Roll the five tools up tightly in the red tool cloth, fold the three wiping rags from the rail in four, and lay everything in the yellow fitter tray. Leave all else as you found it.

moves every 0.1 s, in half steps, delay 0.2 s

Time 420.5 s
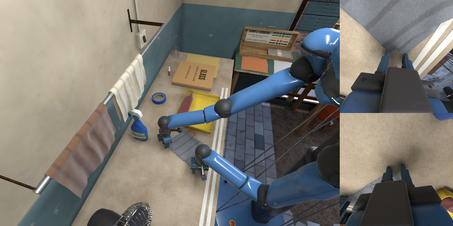C548 R491753402500600500464500593026e566668403 L538753357500600500599500488036e600702308

R500508500
R500508500500500500500
hold
R502508499500500500496 L499506498500500500494
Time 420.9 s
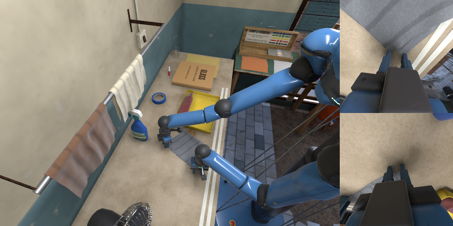C548 R491753402500600500464500593022e566668404 L538753357500600500599500488032e600702308

hold
L500506500
hold
R501508502500500500496 L499506498497500499495
hold
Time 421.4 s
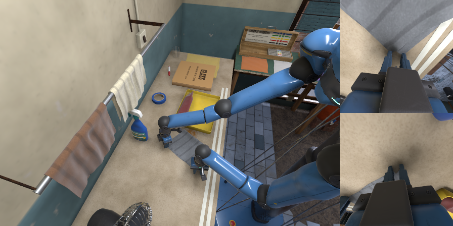C548 R491753402500600500464500593018e567668403 L538753357500600501599500488026e600702308

R501508502500500500496 L500504500500500500495
hold
R502508499
L500506500
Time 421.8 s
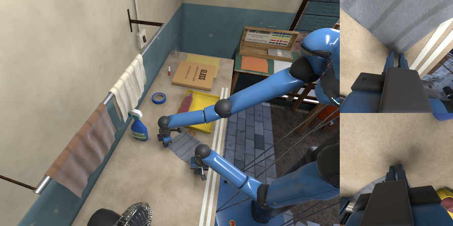C548 R491753402500600500464500593011e567668404 L537753357500600501599500488016e600702308

R502508499500500500497 L500506500497500499494
hold
R501508502
hold
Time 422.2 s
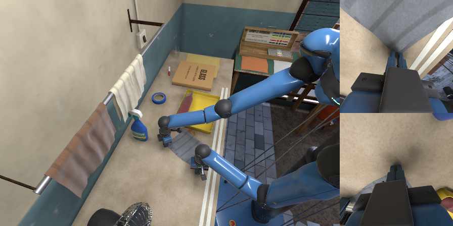C548 R491753402500600500464500593006e567668403 L537753357500600500599500488010e600702309

R501508502500500500497 L499504498500500500497
L499506498
R501508502500500500505
hold
hold
